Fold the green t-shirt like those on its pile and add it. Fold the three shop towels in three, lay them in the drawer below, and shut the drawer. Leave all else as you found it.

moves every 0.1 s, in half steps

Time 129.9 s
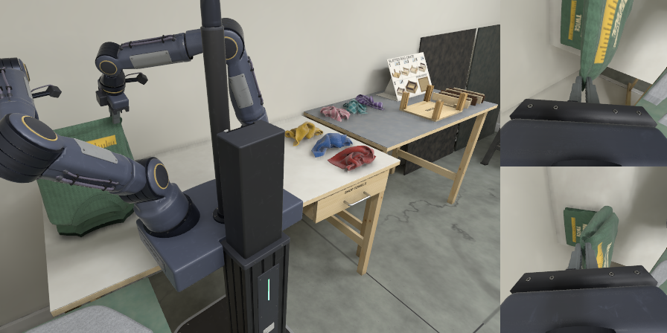C530 R389595486470588536556547432007e485534468 L344595449470588536556547432007e405558365

R510502462500516500500 L489502489500516500500
R507502465500514500500 L490500490502514501500
R507502468500514500500e492508484 L492500491500514500500
R507502475500510500500e494504495 L495500494499510502500
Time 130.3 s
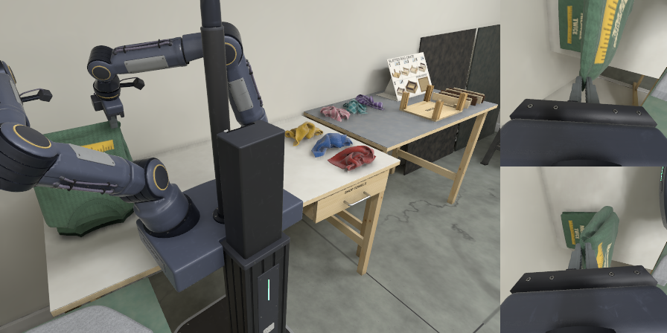C530 R390595479474588539548547426007e483536462 L341595447475588539549547426007e403561363

R504500488500506500500e496500499 L498500496499506502500
Re497500500
L502498501500500500500
hold
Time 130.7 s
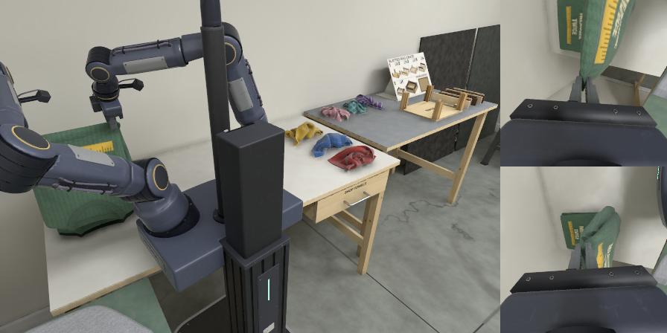C530 R390595478475588540547547426007e483536463 L341595446475588540547547425007e402562363

hold
hold
R503500502 L503498502
hold
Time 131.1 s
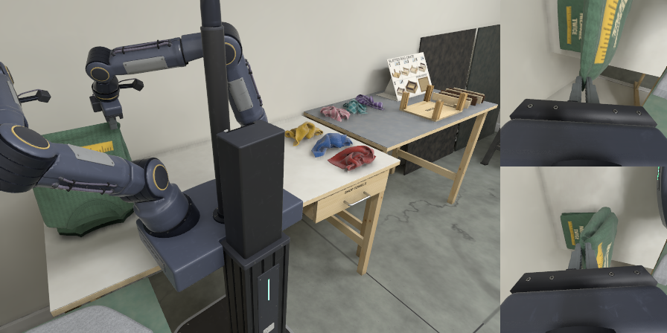C530 R390596478475588540547547426007e483536463 L341595447475588539547547425007e402562363

R503498502 L503496502
hold
hold
hold
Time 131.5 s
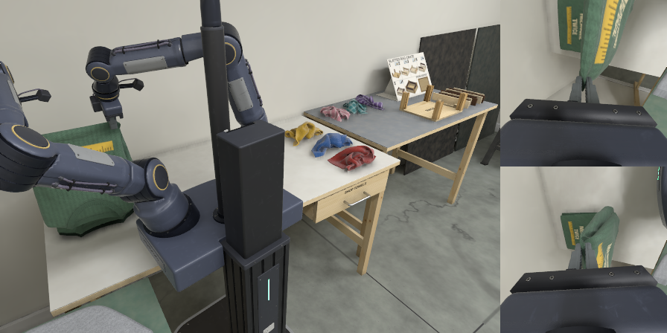C530 R390596478475588540547547426007e483536463 L341595447475588539547547425007e402561363

hold
hold
hold
hold
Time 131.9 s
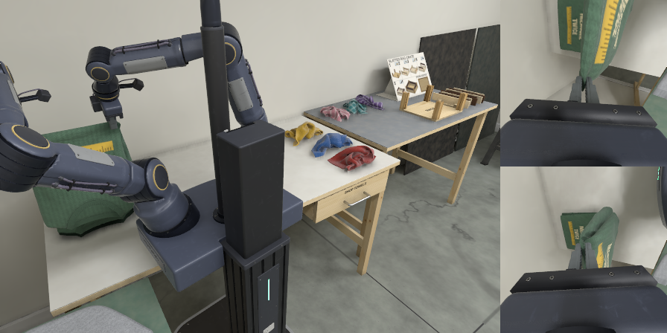C530 R390596478475588540547547426007e483536463 L341595447475588539547547425007e402561363

hold
hold
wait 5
R503506502 L502506501
R502514504 L500514503
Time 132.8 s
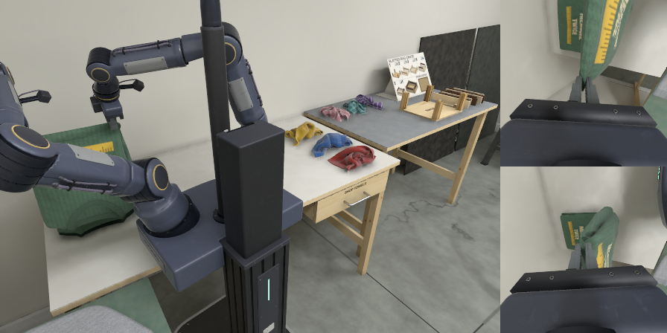C530 R390597478475588540547547426007e483536463 L341596447475588539547547425007e402562363

R501518506 L500518503
R501520506 L501518506e492508497
R499522507 L498522509
R498526509 L497526510
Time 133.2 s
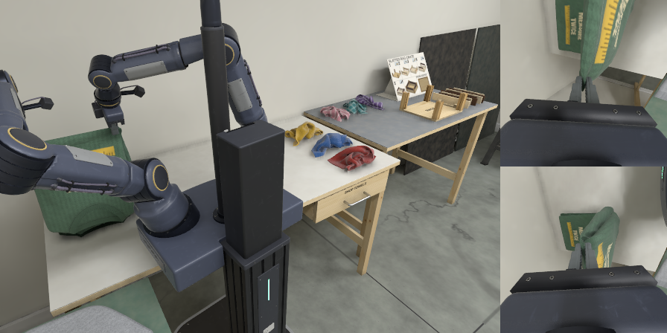C530 R390601479475588540547547426007e482536462 L340601448475588540547547425007e401562363

R496530512 L496526512
R495532513 L496530512
R492532517 L493532515
R492534519 L490534520
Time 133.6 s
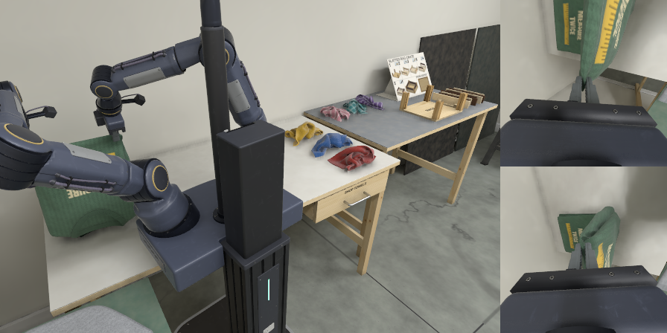C530 R388609483475588540547547426007e479537462 L338609451475588539547547425007e399561364

R489538524498500499500 L487536523498500499500
R486538527 L485538526
R483540532 L483540532
R483540532497500500500 L481538534
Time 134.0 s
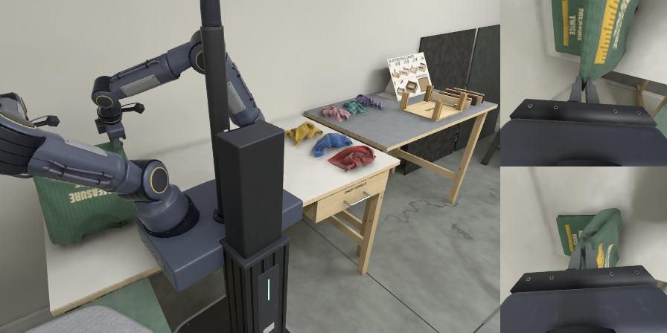C530 R384618489476589539548546425007e473539463 L334618457476589539548546425007e395558370

R482540536 L480538535499500502500e465488536
R479540540 L479538540
R477540543 L478538541500500500500
R477538543 L475538542
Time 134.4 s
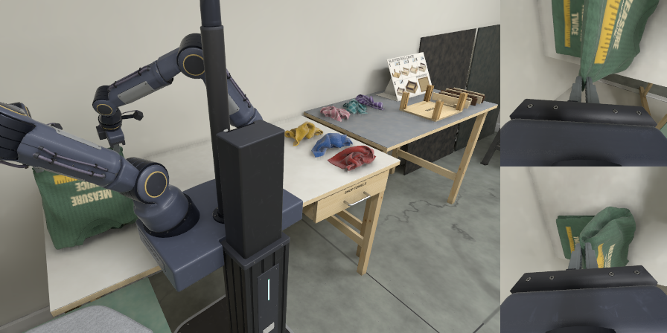C530 R378627497476589538548545425007e465542466 L329627466476589538548545425007e386555379

R476536544 L476538544
R476536544498500499500 L476536544497500500500
R477536543 L477534543
R476532540 L476530540500500500500
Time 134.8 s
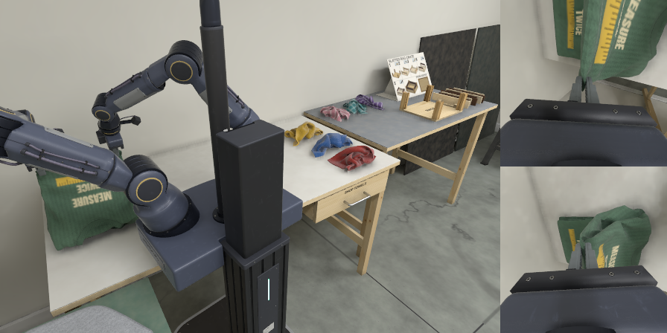C530 R372635507477590538548544424007e456547470 L323635476476590537548544424007e374558387

R480528538 L479528537
R482526536 L480526535
R483522535499500502500 L481522534
R485518529 L485518529
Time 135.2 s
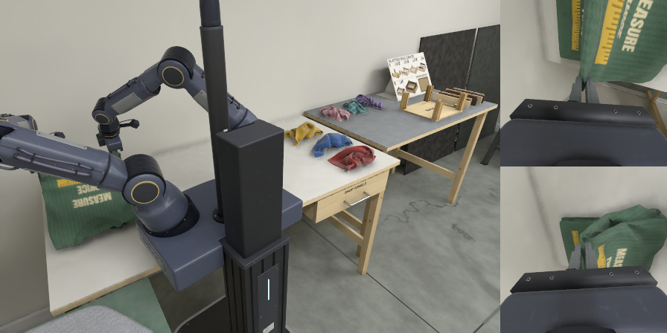C530 R367641515477590537548544424007e449551475 L317641483477590537548544424007e365565393

R492510517 L494510518
hold
hold
hold
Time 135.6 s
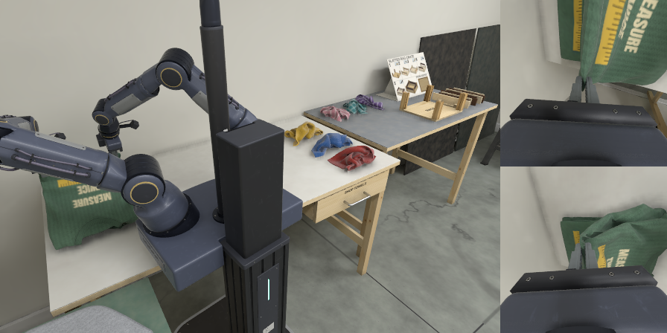C530 R366642516476590537548544424007e447553476 L317642485476590537548544424007e363566395

hold
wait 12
R498508509 L497508508
R491520518 L491518515
R486528525 L487526523
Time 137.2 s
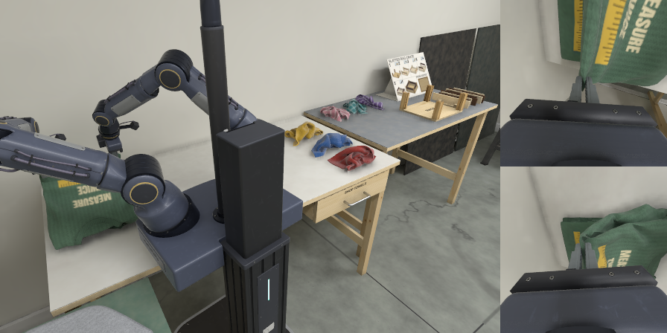C530 R365644518476590537548544424007e445554478 L316644486476590537548544424007e361568396

R486528525502500501500 L485528526
R485532529 L485532529
R484534530 L482534529502500501500
R481536534502500501500 L480536532
